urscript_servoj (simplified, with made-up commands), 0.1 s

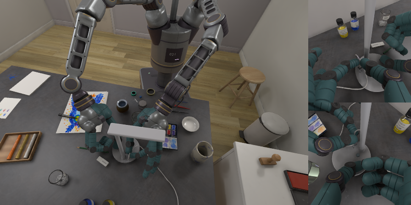R joints 34 58 0 58 35 45 -10, 924 -510 43, 54 42 -74, 62 -78 1, 0, tips 0 1 231, 37 18 174, 0 18 173, -37 18 173. L joints -11 90 36 45 -52 17 75, 982 -426 72, 50 -62 -60, -81 -59 -6, 0, tips 0 15 233, 37 -124 232, 0 -13 235, -37 -124 232. Torso joints 20. Camera 1228 -407 756, -60 15 -78, 17 98 6
right: servoj([0.5864, 1.0205, 0.0067, 1.0178, 0.6137, 0.7821, -0.1725])
right: rq_move(255)
right: set_thumb([0.000, 0.001, 0.231])
right: set_index([0.037, 0.018, 0.174])
right: set_middle([0.000, 0.018, 0.173])
right: set_ring([-0.037, 0.018, 0.173])
left: servoj([-0.1836, 1.5633, 0.6215, 0.7834, -0.9064, 0.2888, 1.3056])
left: rq_move(255)
left: set_thumb([0.000, 0.015, 0.233])
left: set_index([0.037, -0.124, 0.232])
left: set_middle([0.000, -0.013, 0.235])
left: set_ring([-0.037, -0.124, 0.232])
set_torso([0.020])

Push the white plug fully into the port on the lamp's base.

right: servoj([0.5835, 1.0333, -0.0032, 1.0078, 0.6062, 0.7875, -0.1607])
right: set_thumb([0.000, -0.006, 0.235])
right: set_index([0.037, 0.018, 0.173])
right: set_ring([-0.037, 0.018, 0.174])
left: servoj([-0.1851, 1.5721, 0.6245, 0.7723, -0.9056, 0.2966, 1.2990])
left: set_thumb([0.000, 0.007, 0.230])
left: set_index([0.037, -0.125, 0.232])
left: set_middle([0.000, 0.001, 0.230])
left: set_ring([-0.037, -0.125, 0.232])
